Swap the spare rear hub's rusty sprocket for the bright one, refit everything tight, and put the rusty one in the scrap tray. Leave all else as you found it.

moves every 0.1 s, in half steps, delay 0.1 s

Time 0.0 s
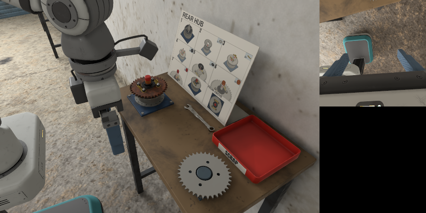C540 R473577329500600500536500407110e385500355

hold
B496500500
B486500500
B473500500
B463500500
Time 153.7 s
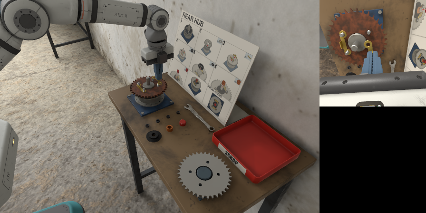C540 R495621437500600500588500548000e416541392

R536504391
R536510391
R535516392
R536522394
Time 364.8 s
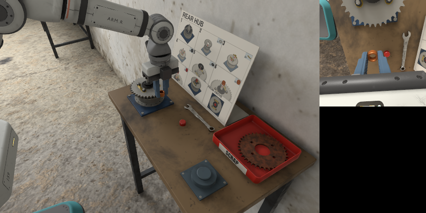C540 R494616414500600500588500548021e412531380

R458478595
R459490592
R463502582
R470512567
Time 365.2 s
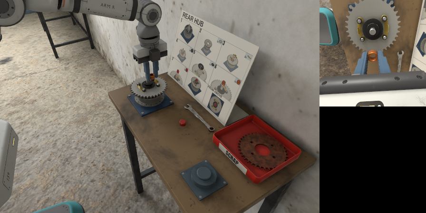C540 R486613433500600500588500548021e408531388

R480520544
R489524523
R496516508
hold
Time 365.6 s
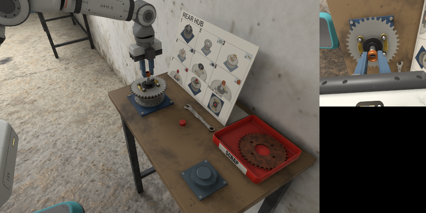C540 R483617439500600500588500548021e408532392

hold
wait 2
R500504500
R500510500
R500514500
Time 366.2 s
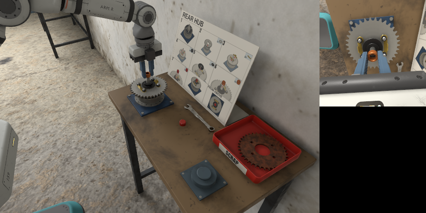C540 R483618439500600500588500548021e408533392

R500516500
R500522500
R500528500
R500522500
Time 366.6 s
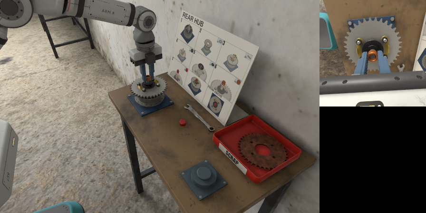C540 R483623439500600500588500548021e409534392

R500514500
R500508500
hold
hold
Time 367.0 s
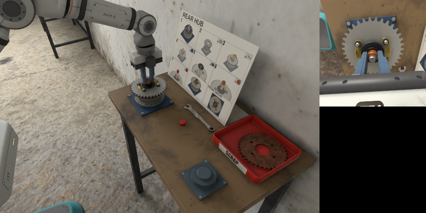C540 R483625439500600500588500548021e409535393

R500500500500500500511
hold
hold
hold
hold
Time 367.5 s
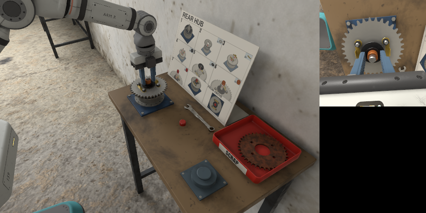C540 R483625439500600500588500548032e409535393

hold
R500490500
R500472500
R509456488500500500504
R523452471
R544464448
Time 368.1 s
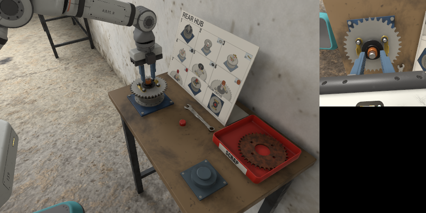C540 R484620439500600500588500548032e409534392

R559482432
R567500423
R568514420
R567526423
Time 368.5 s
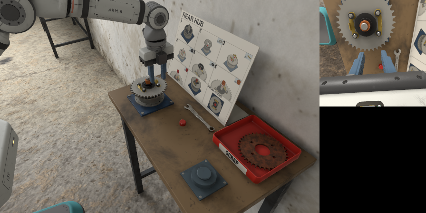C540 R497616424500600500588500548036e416537384

R564536425
R559550432
R550562440
R540570453
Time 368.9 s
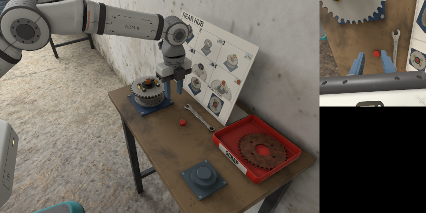C540 R508623410500600500588500548036e423544380

R526568468
R514560482
R507546492
R503532498
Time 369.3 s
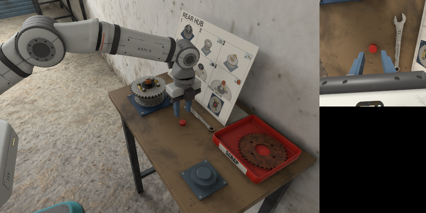C540 R515637403500600500588500548036e429553377

hold
hold
R497498500
hold
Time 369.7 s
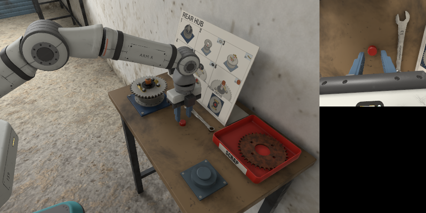C540 R515641403500600500588500548036e430554377

hold
R500512500
R500524500
R500530500
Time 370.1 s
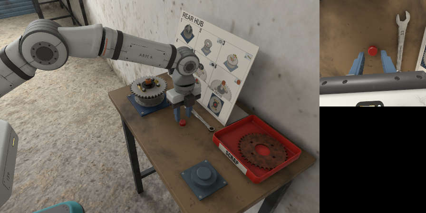C540 R515642403500600500588500548036e430555377

R500526500
R499520498
R499514498
hold
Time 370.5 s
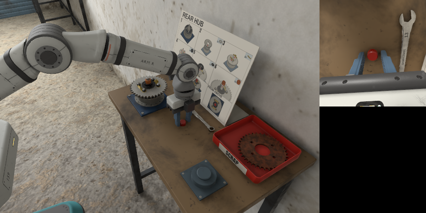C540 R515647403500600500588500548036e432557378

R500502500
R500500500500500500464
hold
hold
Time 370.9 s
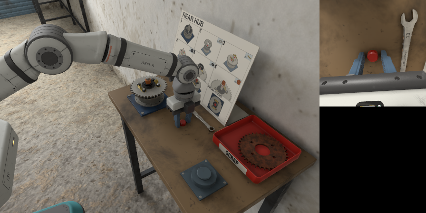C540 R515648403500600500588500548036e432557378

R498500501
hold
hold
R500500500
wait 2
R500480500
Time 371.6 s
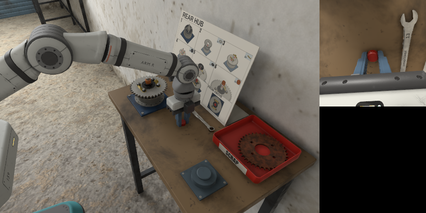C540 R515648403500600500588500548023e432557378

R498456501
R494428505
R488412511
R477406527
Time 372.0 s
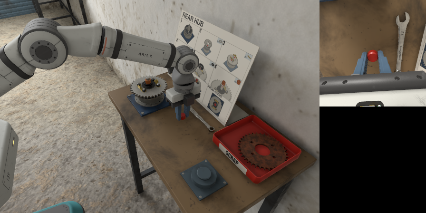C540 R514638403500600500588500548023e430554377

R465408541
R452418556
R443432564
R437448574
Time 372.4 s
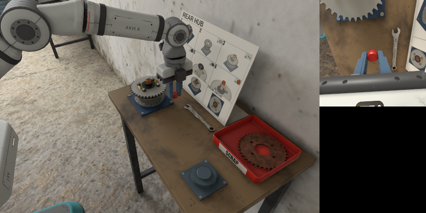C540 R505618414500600500588500548023e420540381

R434462579
R432478580
R433490577
R439502570
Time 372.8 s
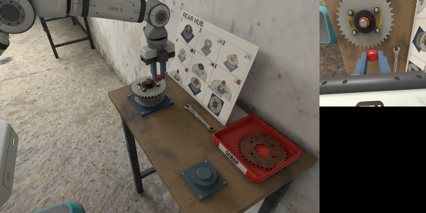C540 R491613431500600500588500548023e411534388

R452510556
R470520537
R483524520
R493516508
